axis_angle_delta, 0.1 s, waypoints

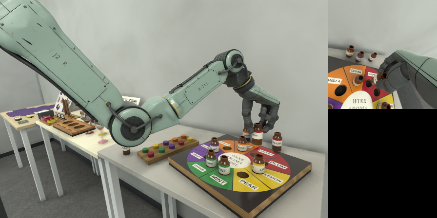R 738 116 139, -1 0 -100, 100 -4 -1, 25, tips 19 32 149, 31 75 150, 8 77 150, -14 52 67. Base. Camera 307 -401 384, 19 95 -24, 97 -22 -8

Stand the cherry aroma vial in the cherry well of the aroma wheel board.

position: -0.1 0.4 -3.1; rotation: 0.59 0.13 0.80 0.6; gripper: 1.0; thumb: 0.2 1.0 -0.2; index: -0.1 -0.5 -0.1; middle: 0.0 -0.5 -0.2; ring: 0.0 0.0 0.0
base: 0.0 0.0 0.0
